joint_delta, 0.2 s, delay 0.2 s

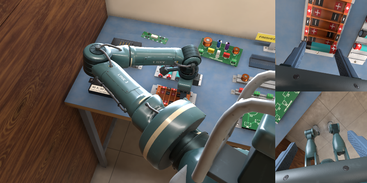R joints 95 23 -75 113 -79 103 -88, 350 -39 1080, 0 0 -100, 0 -100 0, 110. L joints 94 92 -107 125 -98 79 -24, 315 392 915, 1 0 -100, 85 53 1, 64. Torso joints 409. Base. Camera -206 15 1827, 35 45 -82, 76 -65 -4

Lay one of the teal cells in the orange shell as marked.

L493501496502494492502488 B500500500
